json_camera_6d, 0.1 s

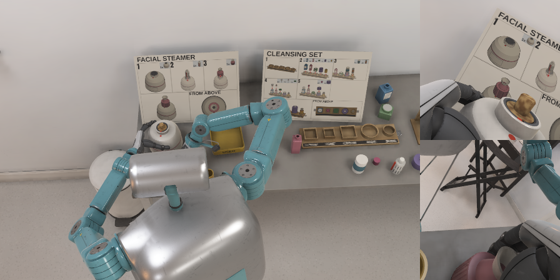R -95 118 1819, 5 55 83, -80 52 -29, 55, tips 15 10 125, 21 81 125, 4 79 125. L -196 -20 1857, 86 -19 48, 45 74 -51, 96, tips 16 20 119, 22 -114 119, 5 -116 121. Base. Camera 1604, -5 -55 -83
{"right": {"position": [-0.095, 0.118, 1.819], "rotation": [0.592, 0.655, -0.469, -0.804, 0.518, -0.293], "gripper": 0.055, "thumb": [0.015, 0.010, 0.125], "index": [0.021, 0.081, 0.125], "middle": [0.004, 0.079, 0.125]}, "left": {"position": [-0.196, -0.020, 1.857], "rotation": [0.256, -0.651, -0.714, 0.447, 0.735, -0.510], "gripper": 0.096, "thumb": [0.016, 0.020, 0.119], "index": [0.022, -0.114, 0.119], "middle": [0.005, -0.116, 0.121]}, "base": [0.000, 0.000, 0.000]}

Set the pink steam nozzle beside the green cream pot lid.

{"right": {"position": [-0.094, 0.119, 1.821], "rotation": [0.592, 0.654, -0.471, -0.804, 0.519, -0.290], "gripper": 0.058, "thumb": [0.015, 0.008, 0.125], "index": [0.021, 0.082, 0.125], "middle": [0.004, 0.081, 0.125]}, "left": {"position": [-0.195, -0.019, 1.858], "rotation": [0.256, -0.654, -0.712, 0.444, 0.734, -0.514], "gripper": 0.096, "thumb": [0.015, -0.015, 0.125], "index": [0.021, -0.097, 0.124], "middle": [0.005, -0.097, 0.124]}, "base": [0.000, 0.000, 0.000]}
